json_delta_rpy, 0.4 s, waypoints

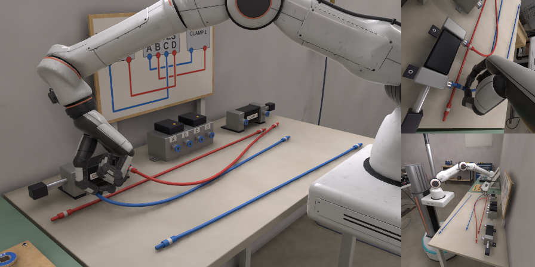R 590 400 37, -12 41 -90, -29 -88 -37, 0, tips 24 57 156, 29 77 158, 9 63 92, -14 60 82, -31 58 74. Base. Camera -125 802 473, 65 -68 -34, -72 -69 -1

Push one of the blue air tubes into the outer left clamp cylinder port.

{"arm": {"position": {"x": -3.2, "y": -0.4, "z": 1.7}, "rotation": {"roll": 0.1, "pitch": 0.0, "yaw": 0.0}, "thumb": {"thumb_x": 2.0, "thumb_y": 10.0, "thumb_z": -6.0}, "index": {"index_x": -1.3, "index_y": -10.9, "index_z": -6.1}, "middle": {"middle_x": 0.0, "middle_y": -1.0, "middle_z": 4.0}, "ring": {"ring_x": 0.0, "ring_y": -1.0, "ring_z": 4.0}, "little": {"little_x": 0.6, "little_y": -0.4, "little_z": 3.0}}, "base": {"forward": 0.2, "left": 0.0, "turn_left": 0.0}}
